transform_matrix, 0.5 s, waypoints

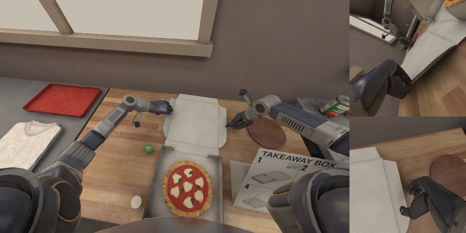R 478 -308 58, -10 57 -81, 53 -66 -53, 44, tips 15 17 124, 21 76 125, 4 76 125, -13 76 121, -28 79 109. L 560 36 53, 37 -43 -82, 21 90 -38, 0, tips 13 -35 123, 17 -49 123, 3 -48 124, -12 -47 122, -28 -49 109. Base. Head 0 54. Camera 107 -1 647, 59 0 -81, 0 -100 0
right matrix: 0.839 0.534 -0.104 0.478 0.489 -0.657 0.573 -0.308 0.238 -0.531 -0.813 0.058; gripper: 0.044; thumb: 0.015 0.017 0.124; index: 0.021 0.076 0.125; middle: 0.004 0.076 0.125; ring: -0.013 0.076 0.121; little: -0.028 0.079 0.109
left matrix: -0.904 0.210 0.373 0.560 0.029 0.900 -0.435 0.036 -0.427 -0.382 -0.820 0.053; gripper: 0.000; thumb: 0.013 -0.035 0.123; index: 0.017 -0.049 0.123; middle: 0.003 -0.048 0.124; ring: -0.012 -0.047 0.122; little: -0.028 -0.049 0.109
base: 0.000 0.000 0.000
head: 0.001 0.941

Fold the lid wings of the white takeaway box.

right matrix: 0.839 0.533 -0.105 0.483 0.492 -0.662 0.566 -0.282 0.232 -0.527 -0.818 0.031; thumb: 0.015 0.018 0.124; index: 0.020 0.075 0.125; little: -0.027 0.078 0.109
left matrix: -0.889 0.264 0.373 0.556 -0.032 0.778 -0.627 0.039 -0.456 -0.570 -0.684 0.065; thumb: 0.013 -0.056 0.115; index: 0.020 -0.039 0.120; middle: 0.005 -0.040 0.120; little: -0.028 -0.048 0.109
